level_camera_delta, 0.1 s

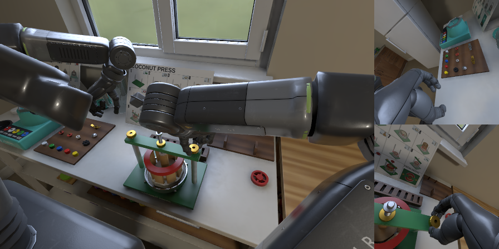R 5 358 331, 0 100 0, 62 0 79, 22, tips 14 27 124, 23 63 126, 6 64 125, -10 43 56, -22 42 51. L -291 336 489, 0 100 0, 99 0 15, 37, tips 15 -21 124, 24 -73 125, 6 -73 125, -10 -40 66, -22 -39 59. Base. Camera 1288, -2 64 77, 100 4 0

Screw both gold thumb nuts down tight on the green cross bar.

R499500500500562499485t501520494i498489497m500491496r500500500l501500501 L500500500500500500488t501489498i499506499m500505499r500500497l501499498 B500500500
